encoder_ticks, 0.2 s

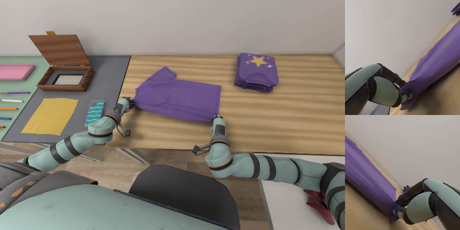R joints 45 38 -83 126 7 -119 134, 417 -76 29, 58 0 -82, 82 0 58, 1, tips 15 35 103, 19 49 106, 8 48 106. L joints -12 56 -19 130 -18 -46 90, 417 312 30, 57 0 -82, -82 0 -57, 0, tips 17 -37 104, 18 -49 106, 3 -40 103. Torso joints 213. Base. Head 15 52. Camera 145 20 537, 45 16 -88, 25 -97 -4
2566,2481,1100,3481,2123,697,3572,1,15,35,103,19,49,106,8,48,106,1916,2687,1837,3525,1841,1526,3075,0,17,-37,104,18,-49,106,3,-40,103,213,0,0,2048,2216,2644

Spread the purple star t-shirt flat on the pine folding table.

2558,2478,1099,3485,2118,690,3572,0,18,68,83,16,23,92,4,35,98,1904,2685,1840,3529,1832,1529,3077,0,18,-70,82,16,-21,91,4,-34,99,213,0,0,2048,2216,2644
